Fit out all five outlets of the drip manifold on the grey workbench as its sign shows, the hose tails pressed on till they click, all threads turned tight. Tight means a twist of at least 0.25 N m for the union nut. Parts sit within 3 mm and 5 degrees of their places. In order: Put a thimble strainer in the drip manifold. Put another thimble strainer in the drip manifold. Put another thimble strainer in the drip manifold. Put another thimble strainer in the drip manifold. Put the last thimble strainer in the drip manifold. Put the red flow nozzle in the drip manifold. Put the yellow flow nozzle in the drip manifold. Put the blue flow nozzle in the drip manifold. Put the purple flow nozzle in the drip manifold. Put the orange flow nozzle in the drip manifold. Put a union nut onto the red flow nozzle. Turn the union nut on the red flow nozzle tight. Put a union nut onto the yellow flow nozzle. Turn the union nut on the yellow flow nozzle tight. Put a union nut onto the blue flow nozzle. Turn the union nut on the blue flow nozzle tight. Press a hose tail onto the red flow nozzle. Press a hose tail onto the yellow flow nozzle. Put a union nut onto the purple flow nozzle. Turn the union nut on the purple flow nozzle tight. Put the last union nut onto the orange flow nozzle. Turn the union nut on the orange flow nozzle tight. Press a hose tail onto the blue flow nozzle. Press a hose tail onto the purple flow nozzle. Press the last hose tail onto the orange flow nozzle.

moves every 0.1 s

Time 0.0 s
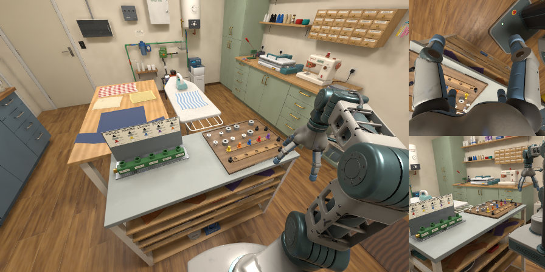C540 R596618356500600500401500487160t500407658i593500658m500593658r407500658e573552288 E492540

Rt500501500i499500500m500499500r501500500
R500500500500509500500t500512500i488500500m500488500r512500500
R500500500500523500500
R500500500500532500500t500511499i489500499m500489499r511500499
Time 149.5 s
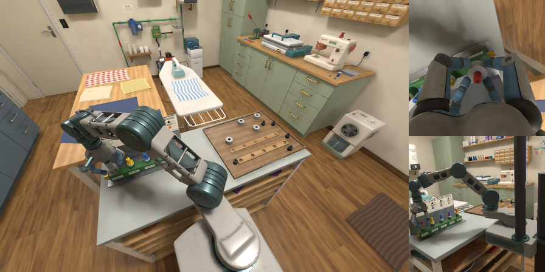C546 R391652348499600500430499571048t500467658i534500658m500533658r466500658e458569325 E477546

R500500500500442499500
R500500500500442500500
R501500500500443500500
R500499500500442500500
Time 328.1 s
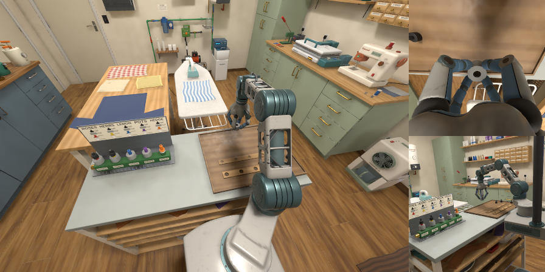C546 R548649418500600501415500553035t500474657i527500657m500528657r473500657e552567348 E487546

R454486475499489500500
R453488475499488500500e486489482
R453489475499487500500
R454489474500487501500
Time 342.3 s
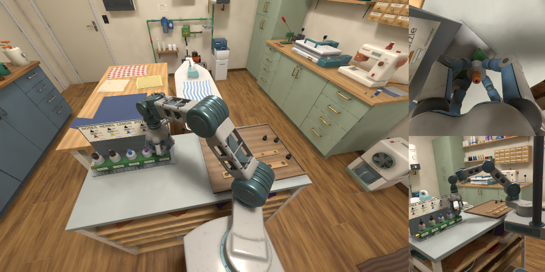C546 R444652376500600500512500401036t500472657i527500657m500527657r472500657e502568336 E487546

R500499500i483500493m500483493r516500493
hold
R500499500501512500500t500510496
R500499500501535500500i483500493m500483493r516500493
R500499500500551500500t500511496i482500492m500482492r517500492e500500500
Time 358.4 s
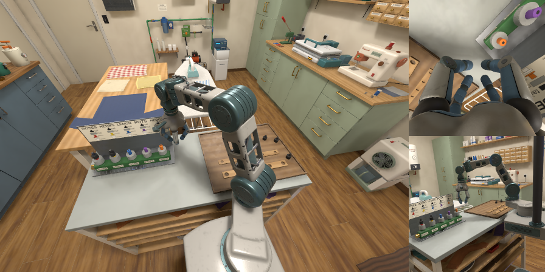C546 R468636380499600501480499598032t500475658i526500657m500526657r474500657e519557330 E487546

R555506511t500502500i498500500m500499500r501500500
R554506511t500509497i489500496m500489496r510500497
R554505511500499500500t500511495i484500493m500485493r515500494
R554505510500496500500t500499501i501500502m500501502r499500502e530499496
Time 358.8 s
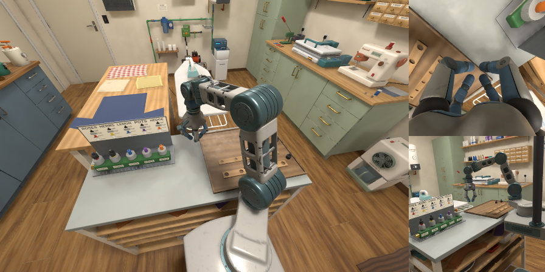C546 R488638384499600501480499598022t500480656i520500655m500521655r479500655e532555328 E487546

R554505510500494499500t500498501i501500501m500502501r498500501e529500496
R554506510500492499500t500493504i509500505m500509505r492500505
R554506511500491500500r496500502
R554506511500492500500m500503502
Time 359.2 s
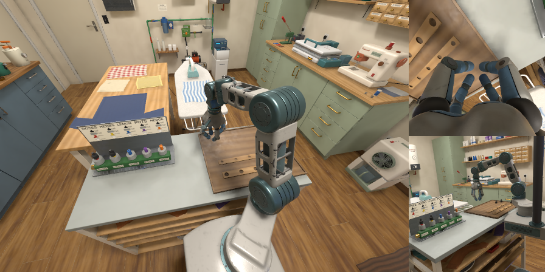C546 R513641389499600501469499595025t500478657i521500657m500522657r478500657e544555326 E487546

R554505511500492500500
R554505510500492499500i501500500
R554505511500491499500
R554506511500491500500
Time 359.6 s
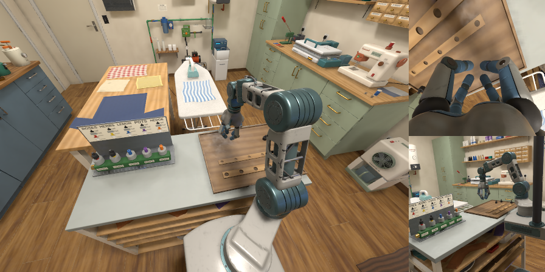C546 R536643393499600500458499591027t500477658i523500658m500523658r477500657e553555327 E487546

R554506511500492500500
R554506510500492499500
R554505510501492499500
R554506510501492500500
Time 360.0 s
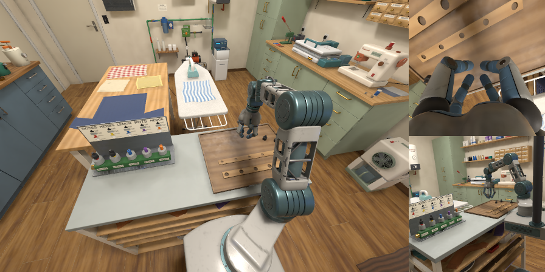C546 R559646398499600500447500585027t500477658i523500657m500523658r477500657e561558329 E487546

R554505511500491500500
R553506511500491499500e523513511
R553506511500492499500
R554506510501492500500
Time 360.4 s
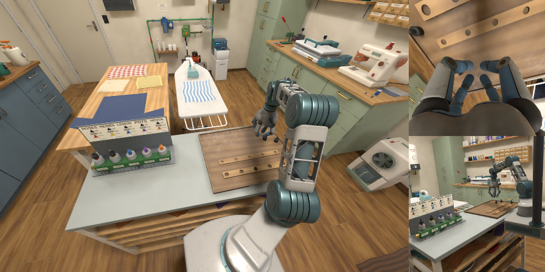C546 R581648402499600500437500577027t500477658i523500657m500523658r477500657e571563334 E487546

R554506511501492500500
R553506511501492499500
R547505509500491499500
R539504507500491499500
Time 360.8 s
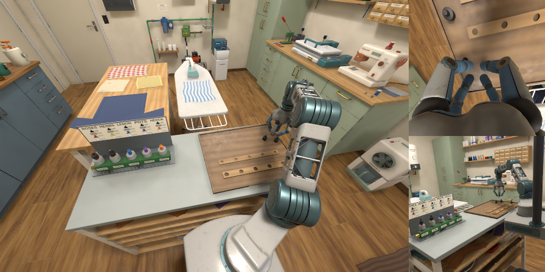C546 R601650406499600500429499570027t500477658i523500657m500523658r477500657e580570339 E487546

R527503505501492499500
R516501504501492499500
R508500502500492500500
R503500501500492500500
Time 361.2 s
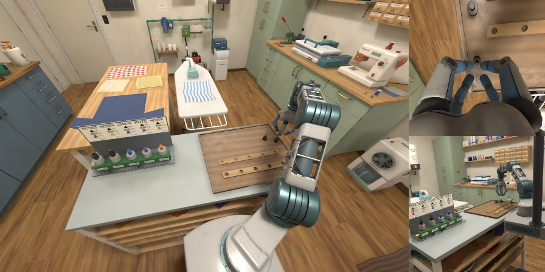C546 R611651408500600500421499561027t500477658i523500657m500523658r477500657e584574342 E487546

hold
hold
hold
hold
hold
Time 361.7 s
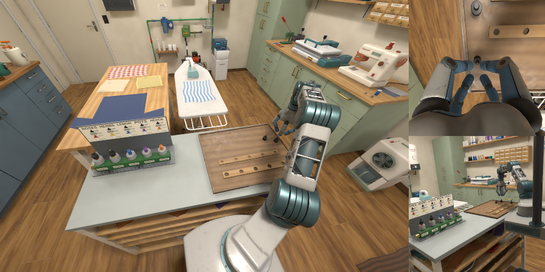C546 R612651408499600500417499556027t500477658i523500657m500523658r477500657e584574342 E487546

hold
hold
R500501501
hold
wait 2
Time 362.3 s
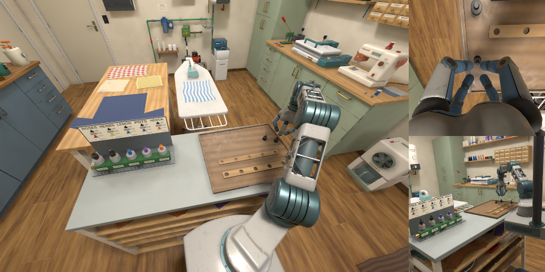C546 R612652408499600500417499556027t500477658i523500657m500523658r477500657e584574342 E487546

R499511501
R498522503
R498529503500499500500
R498529501t500501500i499500500m500499500r501500500
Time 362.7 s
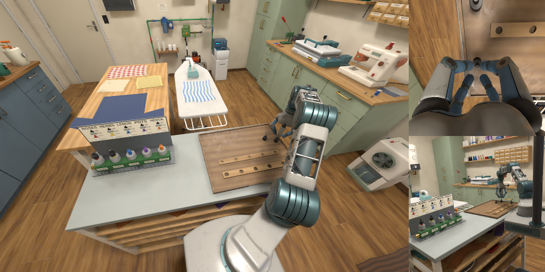C546 R611659409499600500417499556027t500477658i523500657m500523658r477500657e585576344 E487546

R499521500t500505498i494500498m500494498r506500498
R500513500t500501500i499500500m500499500r501500500
R500505500t500505498i493500497m500493497r507500497
Rt500499501i501500501m500501501r499500501
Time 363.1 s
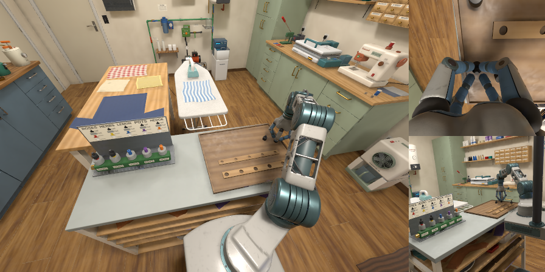C546 R611666409499600500417499556021t500480657i520500657m500520657r480500656e585578345 E487546

hold
R500500500t500503501i498500502m500498502r501500502
Rr503500501
Rt500505500i495500500m500495500r504500500
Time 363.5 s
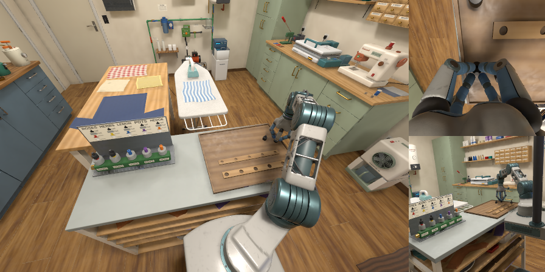C546 R611666409500600501417499556015t500483658i517500658m500517658r482500658e585578345 E487546

Rt500505500i494500500m500494500r505500500
Rt500505500i494500500m500494500r505500500
Rt500505500i494500500m500494500r505500500
Rt500502499i497500498m500497498r502500499
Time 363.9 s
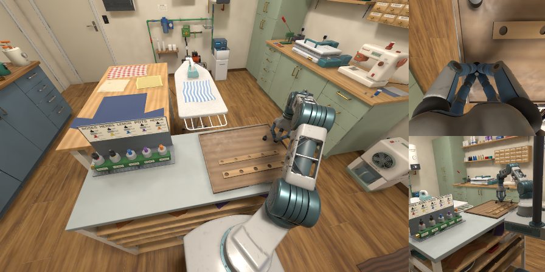C546 R611665409500600501417499556008t500487659i513500659m500514659r486500658e585578345 E487546

Rt500506496i491500494m500490494r508500495
Rt500510493i484500490m500484490r515500491
Rt500513493i481500489m500480488r518500489
Rt500512494m500481489
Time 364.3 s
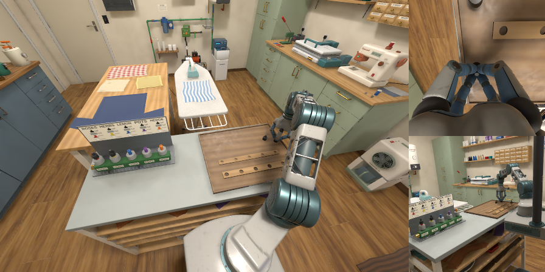C546 R611666409499600500417499556006t500487657i512500657m500513658r487500657e585578345 E487546

hold
hold
R500489500
R499478500e499495494
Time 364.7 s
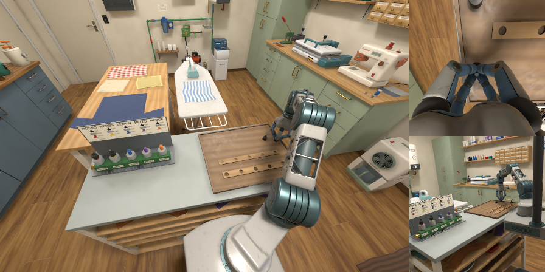C546 R611663409499600500417499556006t500488657i512500657m500513657r487500657e585578345 E487546

R494466499
R485461496
R470466494
R456477491
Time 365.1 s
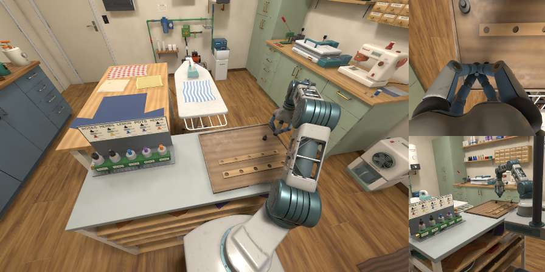C546 R602649407500600501417499556006t500488657i512500657m500513657r487500657e581571340 E487546

R449486490
R447490490
R446492489
R446493489
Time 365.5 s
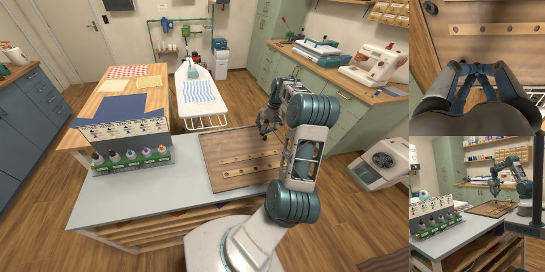C546 R580645403500600501417499556006t500488657i512500657m500513657r487500657e571562334 E487546

R446493489e480490488
R446492490e481492489
R446492490e481493490
R446492489e481493492
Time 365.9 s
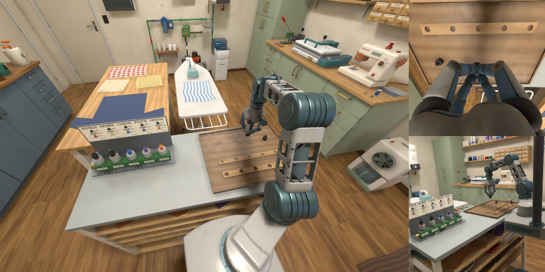C546 R557641398500600501417499556006t500488657i512500657m500513657r487500657e562558329 E487546

R446493489
R446493489
R446493490
R447492490
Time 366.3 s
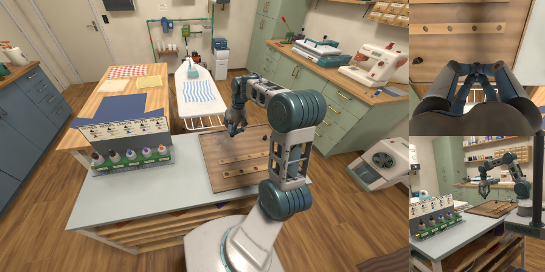C546 R535638394500600501417499556006t500488657i512500657m500513657r487500657e554556326 E487546

R447492489
R446493489
R446493489
R446492490
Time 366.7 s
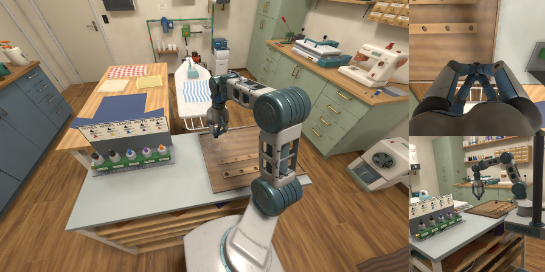C546 R512635389500600501417499556006t500488657i512500657m500513657r487500657e545555326 E487546

R446492490
R446493490
R446493489
R447493489e474505507
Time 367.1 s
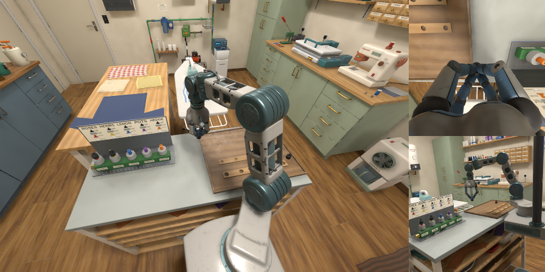C546 R492632386500600501417500556006t500488657i512500657m500513657r487500657e534555328 E487546

R447493490e472507509
R446494489
R445496489
R445497489
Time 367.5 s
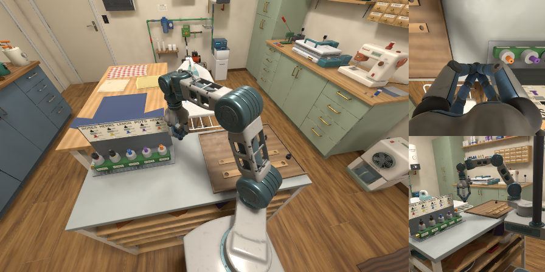C546 R467630381500600500417500556006t500488657i512500657m500513657r487500657e521558331 E487546

R447497490
R447498490
R446499489
R445500489
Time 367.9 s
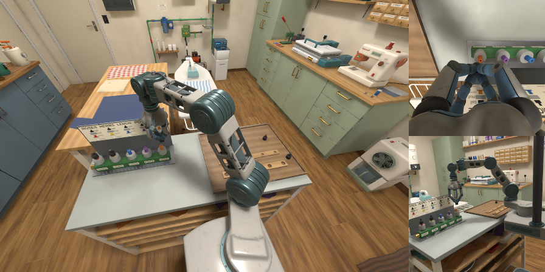C546 R447629377500600500417500556006t500488657i512500657m500513657r487500657e505562333 E487546

R446500489
R446500489
R446500490
R447500490
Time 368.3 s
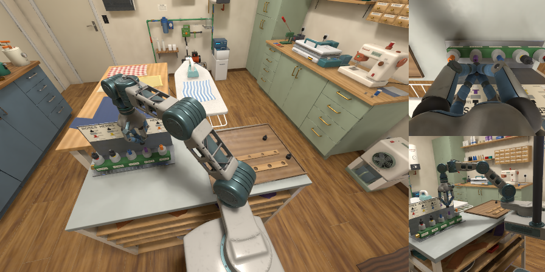C546 R424629373500600500417500556006t500488657i512500657m500513657r487500657e485568334 E487546

R454501491e452515492
R463500492e458506486
R475500494e471499487
R485501497e482497490
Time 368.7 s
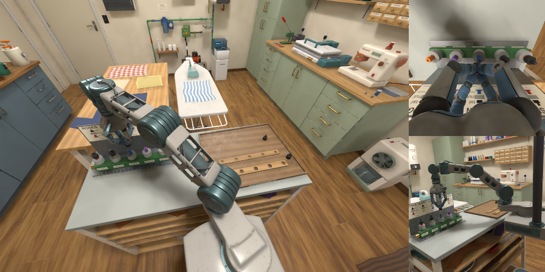C546 R408629369500600500417500556006t500488657i512500657m500513657r487500657e469573331 E487546

R494501499e490497493
hold
R500500499
hold
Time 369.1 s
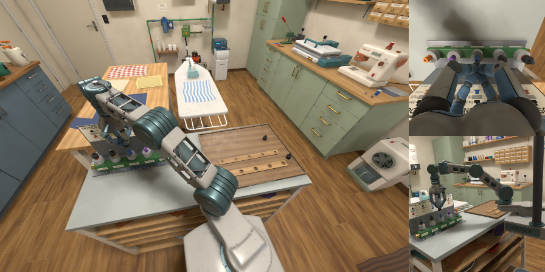C546 R406629369500600500417499556006t500488657i512500657m500513657r487500657e466573329 E487546

hold
hold
hold
R500506500
R500512499
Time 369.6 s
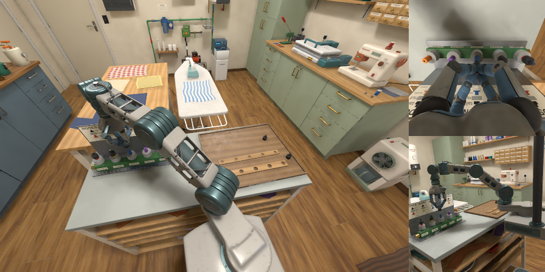C546 R406631369500600501417499556006t500488657i512500657m500513657r487500657e466573330 E487546

R500518499e509507510
R500520499
R499517499
R500512500
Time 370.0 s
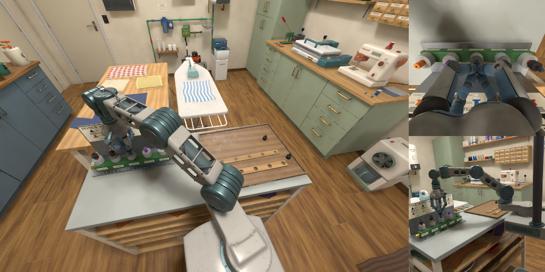C546 R406638368500600501417499556006t500488657i512500657m500513657r487500657e469575332 E487546

R501508501
R500506500
R500506500
R500506500
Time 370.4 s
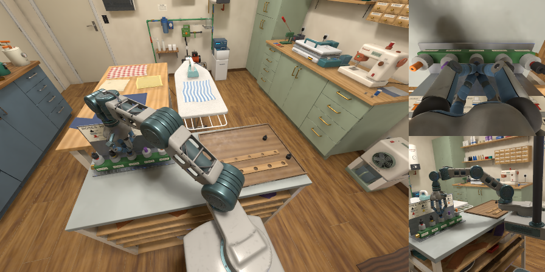C546 R406641369499600501417499556006t500488657i512500657m500512657r487500657e469576333 E487546

R500506500
R500508500
R500510500
R500512500
